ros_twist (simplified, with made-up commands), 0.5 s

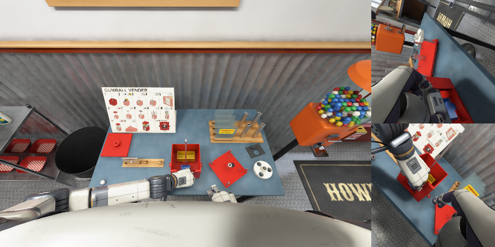R 176 -117 212, 0 1 -100, 97 26 0, 96, tips 15 -11 123, 23 105 125, 6 105 125, -10 40 66, -21 39 59. L 324 -1 81, 50 -2 -87, 1 100 -1, 23, tips 15 -20 124, 15 -72 125, 6 -45 63, -10 -42 56, -22 -42 51. Base. Head 0 56. Camera 121 0 866, 56 0 -83, 0 -100 0

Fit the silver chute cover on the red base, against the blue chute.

right_twist: {linear: {x: 0.000, y: 0.000, z: 0.000}, angular: {x: 0.00, y: 0.00, z: 0.00}}
right_gripper: {position: 0.096}
right_thumb: {thumb_x: 0.000, thumb_y: 0.000, thumb_z: 0.000}
right_index: {index_x: 0.000, index_y: 0.000, index_z: 0.000}
right_middle: {middle_x: 0.000, middle_y: 0.000, middle_z: 0.000}
right_ring: {ring_x: 0.000, ring_y: 0.000, ring_z: 0.000}
right_little: {little_x: 0.000, little_y: 0.000, little_z: 0.000}
left_twist: {linear: {x: -0.001, y: 0.000, z: -0.067}, angular: {x: 0.00, y: 0.00, z: 0.00}}
left_gripper: {position: 0.008}
left_thumb: {thumb_x: 0.000, thumb_y: 0.000, thumb_z: 0.000}
left_index: {index_x: 0.000, index_y: 0.000, index_z: 0.000}
left_middle: {middle_x: 0.000, middle_y: 0.000, middle_z: 0.000}
left_ring: {ring_x: 0.000, ring_y: 0.000, ring_z: 0.000}
left_little: {little_x: 0.000, little_y: 0.000, little_z: 0.000}
cmd_vel: {linear: {x: 0.000, y: 0.000}, angular: {z: 0.000}}
head: {pan: 0.00, tilt: 0.00}
